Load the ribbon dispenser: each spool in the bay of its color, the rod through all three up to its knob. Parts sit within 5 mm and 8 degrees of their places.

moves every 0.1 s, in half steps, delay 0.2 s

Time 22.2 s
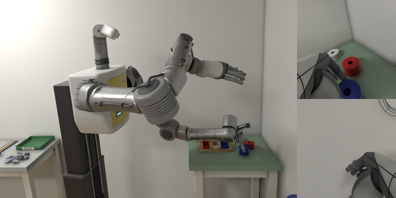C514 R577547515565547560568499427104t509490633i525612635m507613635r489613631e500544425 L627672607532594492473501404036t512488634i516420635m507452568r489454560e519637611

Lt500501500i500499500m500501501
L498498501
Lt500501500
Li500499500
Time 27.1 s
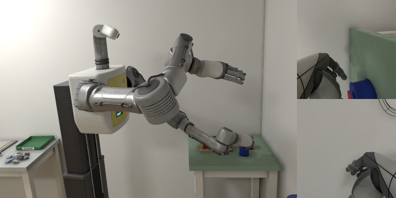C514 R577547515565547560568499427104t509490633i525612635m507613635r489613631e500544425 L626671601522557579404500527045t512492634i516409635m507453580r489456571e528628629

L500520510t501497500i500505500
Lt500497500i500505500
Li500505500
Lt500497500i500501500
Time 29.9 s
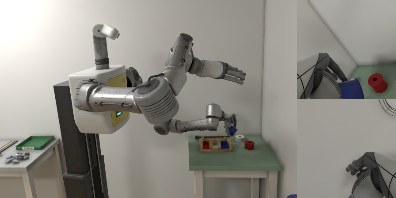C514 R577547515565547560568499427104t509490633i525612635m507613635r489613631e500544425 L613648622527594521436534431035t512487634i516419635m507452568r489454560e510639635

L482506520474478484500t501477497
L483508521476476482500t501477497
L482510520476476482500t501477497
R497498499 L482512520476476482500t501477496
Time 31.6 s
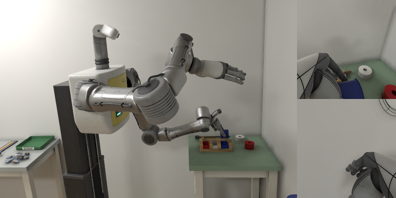C514 R577547515565547560568499427104t509490633i525612635m507613635r489613631e500544425 L604657633557582493486500401035t512487634i516419635m507452568r489454560e491649626

L497526502t500477497
L497530499t500477497
L497530499t500477497
L497528499t500477496
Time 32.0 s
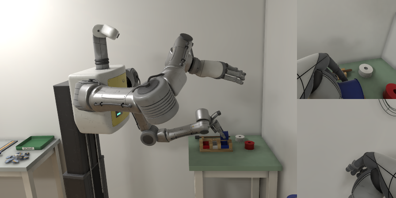C514 R577547515565547560568499427104t509490633i525612635m507613635r489613631e500544425 L604662633558581492487500401035t512487634i516419635m507452568r489454560e489650625

L497528499t500477496
L498526501t500477496e498500504
L498516501t500477497e500500507
Lt500477497i503521495
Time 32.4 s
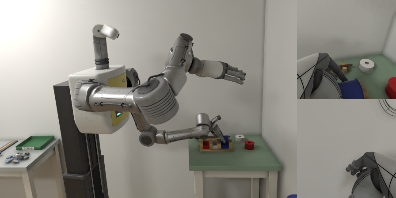C514 R577547515565547560568499427104t509490633i525612635m507613635r489613631e500544425 L604668633558581492487500401035t512487634i516419635m507452568r489454560e487650625

Lt500477497
Lt500477496
Lt500482498i502516497
Lt500494500i500505500
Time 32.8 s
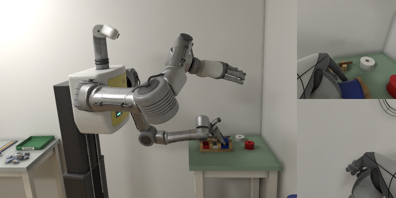C514 R577547515565547560568499427104t509490633i525612635m507613635r489613631e500545425 L604670633558581492487500401035t512487634i517419635m507452568r489454560e487650625

Lt500501500i499500500
Li500499500
hold
Lt500501500i500499500
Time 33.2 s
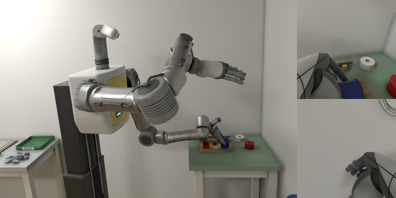C514 R577547515565547560568499427104t509490633i525612635m507613635r489613631e500545425 L604670633558581492487500401039t512489634i517417636m507452568r489454560e487650625

Lt500502500i500498500
Lt500502500i500498500
L497492499i500497500m500500501r500500501
L498470501t500504500i500492500m500501506r500502505
L501446502504502502500t499506500i500489500r500503507
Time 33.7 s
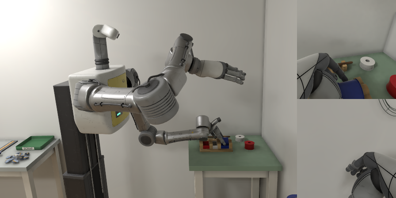C514 R577547515565547560568499427104t509490633i525612635m507613635r489613631e500545425 L604670633558581492487500401041t512491634i517415636m507451568r489454560e487650625

L509440503511510509500t499504500m500500507r500502507
L519446507516516516500t500501500m500500506r500501506
L525458512518520519500t500498500m500500505r500500504e552476535
L525468512521522520500m500501503
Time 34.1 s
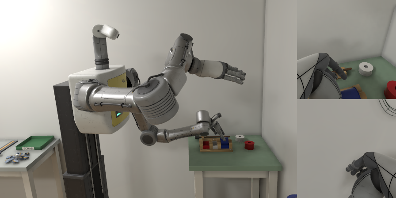C514 R577547515565546560568499427104t509490633i525612635m507613635r489613631e500545425 L605660634554584494482504402051t511496634i517405636m507452575r489457568e493648628

L525474512522522521500
L524476510522522521500m500500501
L524476510521522520500
L524476510521522520500
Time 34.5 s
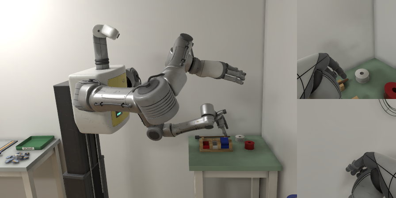C514 R577547515565547560568499427104t509490633i525612635m507613635r489613631e500545425 L611654637540592500466515407049t511494634i517404636m507453580r489457571e503643635

L526478509521522520500
L524482510521520520500
L523486509521520520500
L526490509521522520500
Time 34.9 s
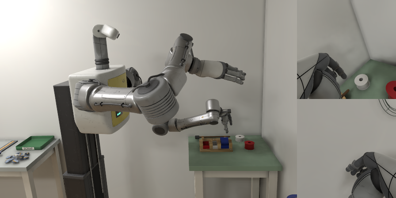C514 R577547515565547560568499427104t509490633i525612635m507613635r489613631e500544425 L616650639526596510448522417049t511494634i517404636m507453580r489457571e511637640

L524494508521522520500
L523496509519522521500e534468518
L523500509521522520500e531468518
L523504509521522520500
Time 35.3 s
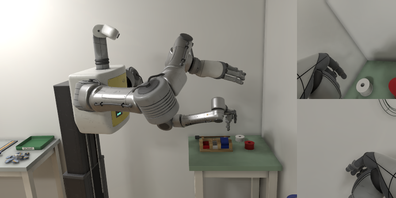C514 R577547515565547560568499427104t509490633i525612635m507613635r489613631e500544425 L621649642513597522433525431049t511494634i517404636m507453580r489457571e518631643

L523510509521522520500
L524512508521522520500
L522516507519522521500
L522518507521522520500
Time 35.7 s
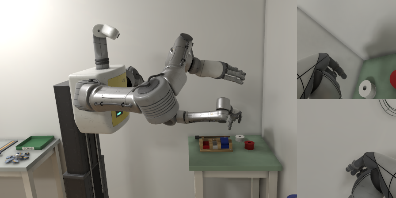C514 R577547515565547560568499427104t509490633i525612635m507613635r489613631e500544425 L626651644503593536419523447049t511494634i517404636m507453580r489457571e524625646

L523522509520522518500
L522524507520522518500
L520526508521522520500
L521524510521522520500
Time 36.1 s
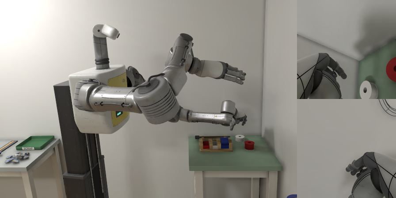C514 R577547515565547560568499427104t509490633i525612635m507613635r489613631e500544425 L631655647496587550408517464049t511494634i517404636m507453580r489457571e528621645

L521524510520520518500
L519524507520520518500
L515520504516518516500
L511514505511514512500
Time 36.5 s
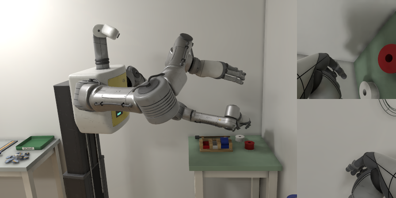C514 R577547515565547560568499427104t509490633i525612635m507613635r489613631e500544425 L636661650492576564402506480049t511494634i517404636m507453580r489457571e533618642

L505504504506508506500
L500498500
hold
hold
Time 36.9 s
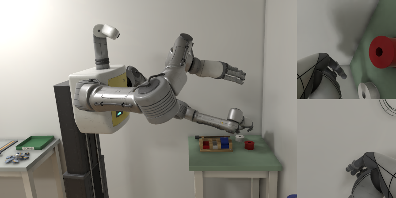C514 R577547515565547560568499427104t509490633i525612635m507613635r489613631e500544425 L639664651492571570401500489049t511494634i517404636m507453580r489457571e535617641

hold
hold
L494498499
hold
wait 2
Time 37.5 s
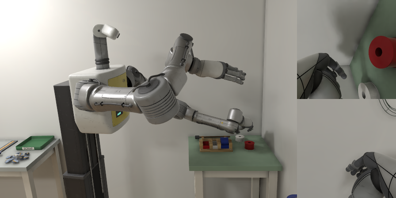C514 R577547515565547560568499427104t509490633i525612635m507613635r489613631e500544425 L639664651492571570401500489049t511494634i517404636m507453580r489457571e534617641

L498516504t500498500i499502500
L495536511t500496500i500504500
L493544512t500499500i500500499
L493544512t500497500i500502500
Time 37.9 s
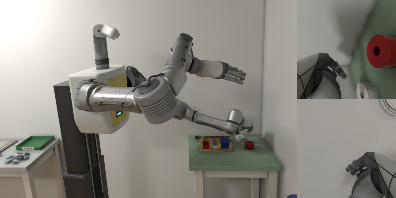C514 R577547515565547560568499427104t509490633i525612635m507613635r489613631e500544425 L638668652492571570401500489047t512492634i516406636m507453580r489457571e534618640

L493542512t501496500i500505500
L493536512
L496520508t501497500i500505500
Lt501497500i500505500
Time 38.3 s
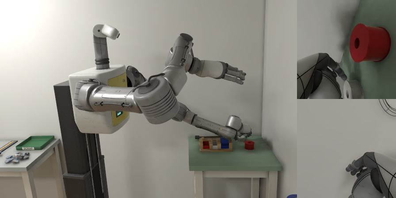C514 R577547515565547560568499427104t509490633i525612635m507613635r489613631e500544425 L638677655492571570401500489041t512488634i516411635m507453580r489457571e533620638

Li500505500
Lt501497500i500505500
L497494499t499500500i500502500
L497486499499500498500t500491500i501509499m500500498r500500499
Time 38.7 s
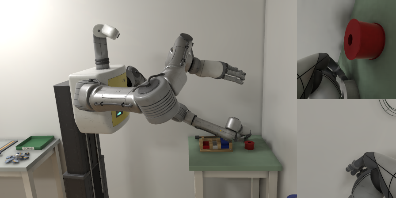C514 R577547515565547560568499427104t509490633i525612635m507613635r489613631e500544425 L638678655492571570401500489036t513486634i516415636m507453580r489457571e533620638

L493464497495496496500t501483498i502517497m500500496r500500497
L488442496491492490500t501478497i502520496e494494531
L479436495484486484500t501479497m500500497r500500497e484498537
L467440491479482480500t502478496i502522495m500500497r500500497
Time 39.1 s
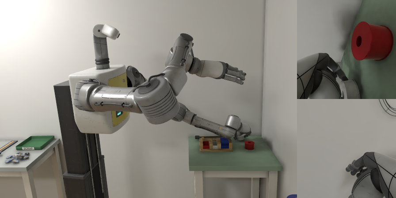C514 R577547515565547560569499427104t509490633i525612635m507613635r489613631e500544425 L637672654493574567401503486034t513485634i517417635m507453577r489457568e532619642

L463444489478480479500t502478496m500500497r500500497
L463446489478478479500t502478497i502522496m500500497r500499497
L463446489478478479500t502478497m500500497r500499497
L463446489478478479500t502478497m500500497r500499497
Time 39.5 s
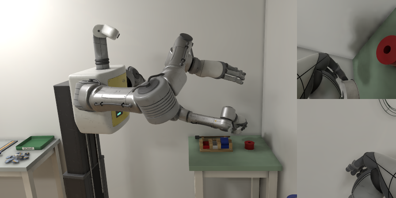C514 R577547515565547560568499427104t509490633i525612635m507613635r489613631e500544425 L630660652497584554405515472034t513485634i517417635m507453573r489456565e525622650

L462450490477480480500t502478496m500500497r500499497
L461452488477480480500t502478496m500499497
L461456488478478479500t502478496r500499499
L462462487478478479500t502478496r500498499e478518496
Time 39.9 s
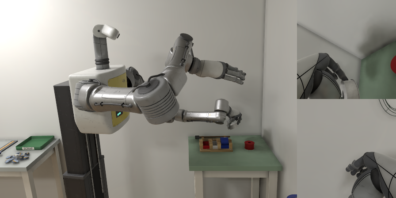C514 R577547515565547560569499427104t509490633i525612635m507613635r489613631e500544425 L623650649505592538414523455034t513485634i517417635m507452569r489455561e518626652

L462470487477480477500t502478496
L463474489477480477500t502478496
L462482487478478479500t502478496
L462486487478478479500t502478496
